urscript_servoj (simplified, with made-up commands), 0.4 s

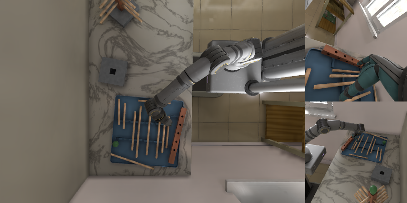R joints -15 51 27 69 17 68 -112, 425 340 142, 8 6 -99, -72 69 -1, 61, tips 13 -11 103, 13 89 104, 5 37 62. Torso joints 571. Base. Camera 516 213 1106, -3 3 -100, -100 -2 3
servoj([-0.2615, 0.8854, 0.4705, 1.2053, 0.2995, 1.1848, -1.9509])
rq_move(63)
set_thumb([0.013, -0.011, 0.103])
set_index([0.013, 0.089, 0.104])
set_middle([0.005, 0.037, 0.062])
set_torso([0.571])
set_base([0.000, 0.000, 0.0000])

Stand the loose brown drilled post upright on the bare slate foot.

servoj([-0.4880, 1.1024, 0.5724, 1.0405, 0.2118, 1.1902, -2.2631])
set_thumb([0.013, -0.010, 0.103])
set_middle([0.005, 0.036, 0.063])
